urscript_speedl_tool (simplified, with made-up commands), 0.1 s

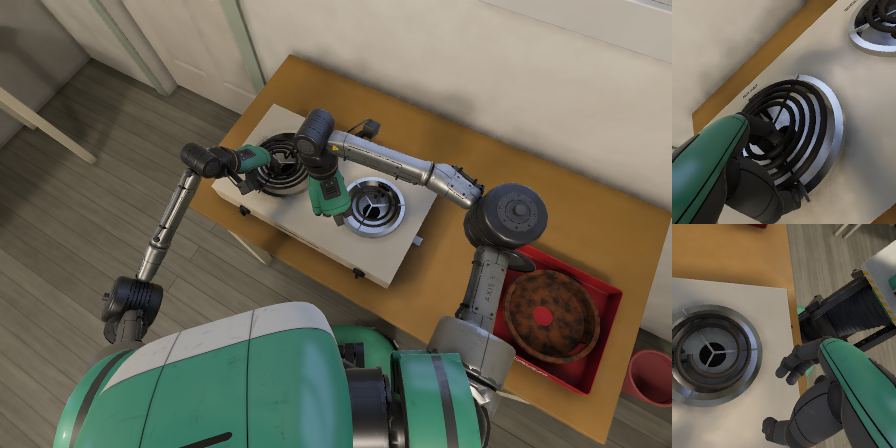R -45 707 321, -15 93 34, 32 37 -87, 46, tips 15 16 124, 24 77 126, 6 77 125, -10 40 66, -21 39 59. L -227 795 416, 0 100 -8, -64 -6 -77, 29, tips 16 -25 123, 24 -74 124, 6 -64 124, -10 -43 56, -22 -42 51. Base. Camera 888, -5 94 34, 100 6 0

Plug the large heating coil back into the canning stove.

right: speedl(in_tool([0.000, 0.000, 0.000, 0.00, 0.00, 0.00]), a=5)
right: rq_move(134)
right: set_thumb([0.000, 0.000, 0.000])
right: set_index([0.000, 0.000, 0.000])
right: set_middle([0.000, 0.000, 0.000])
right: set_ring([0.000, 0.000, 0.000])
right: set_little([0.000, 0.000, 0.000])
left: speedl(in_tool([-0.001, -0.015, 0.001, 0.00, 0.00, 0.00]), a=5)
left: rq_move(218)
left: set_thumb([0.000, 0.000, 0.000])
left: set_index([0.000, 0.000, 0.000])
left: set_middle([0.000, 0.000, 0.000])
left: set_ring([0.000, 0.000, 0.000])
left: set_little([0.000, 0.000, 0.000])
set_base([0.000, 0.000, 0.00])
